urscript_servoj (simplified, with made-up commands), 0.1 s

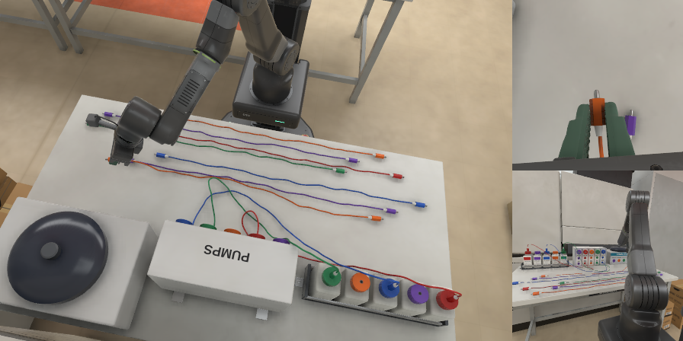R joints 23 38 81 -34 47 74, 557 -372 95, 11 -49 -86, -97 -22 0, 14. Torso joints 347. Base. Camera 967 61 972, -46 -4 -89, -20 98 6
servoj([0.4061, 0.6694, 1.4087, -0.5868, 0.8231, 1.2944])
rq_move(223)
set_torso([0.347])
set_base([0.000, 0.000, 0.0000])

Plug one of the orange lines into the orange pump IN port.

servoj([0.3294, 0.5838, 1.4427, -0.5387, 0.8249, 1.1616])
rq_move(255)
set_base([0.000, 0.000, -0.0001])
